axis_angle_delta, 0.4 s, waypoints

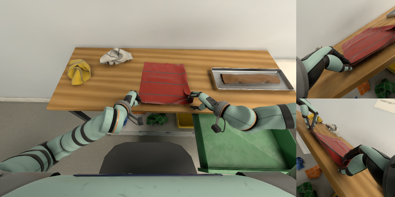R 357 -198 875, 23 40 -89, 85 37 38, 23, tips 13 22 104, 17 58 106, 3 57 105. L 366 42 876, 24 -31 -92, -97 3 -26, 0, tips 13 -31 106, 18 -42 106, 4 -37 105. Base. Head 0 55. Camera 124 -1 1355, 47 0 -88, 0 -100 0

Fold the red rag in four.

right position: -0.2 -0.9 2.1; gripper: 2.4; thumb: 0.0 0.0 0.0; index: 0.0 0.0 0.0; middle: 0.0 0.0 0.0
left position: 0.0 0.0 0.0; thumb: 0.3 -2.8 -1.2; index: -0.3 1.7 -0.8; middle: 0.0 0.7 -0.3
base: 0.1 0.0 0.0
